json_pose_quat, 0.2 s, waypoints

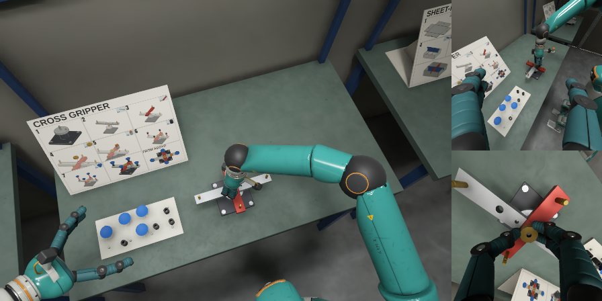R 506 -5 96, 1 0 -100, -68 74 0, 18, tips 0 -17 144, 12 15 145, -12 20 146. L 387 338 403, 45 -75 -48, -86 -51 -2, 126, tips 0 75 145, 12 -74 147, -12 -74 147. Base. Camera 198 133 1108, 39 -13 -91, -30 -95 1
{"right": {"position": [0.506, -0.005, 0.096], "rotation": [0.004, -0.363, 0.932, -0.001], "gripper": 0.018, "thumb": [0.000, -0.017, 0.144], "index": [0.012, 0.015, 0.145], "middle": [-0.012, 0.020, 0.146]}, "left": {"position": [0.387, 0.338, 0.403], "rotation": [0.245, 0.746, -0.430, 0.446], "gripper": 0.126, "thumb": [0.000, 0.075, 0.145], "index": [0.012, -0.074, 0.147], "middle": [-0.012, -0.074, 0.147]}, "base": [0.000, 0.000, 0.000]}

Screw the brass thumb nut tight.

{"right": {"position": [0.508, -0.001, 0.097], "rotation": [0.007, -0.355, 0.935, 0.000], "gripper": 0.003, "thumb": [0.000, 0.008, 0.132], "index": [0.012, -0.001, 0.138], "middle": [-0.012, -0.003, 0.137]}, "left": {"position": [0.388, 0.339, 0.403], "rotation": [0.246, 0.746, -0.431, 0.444]}}
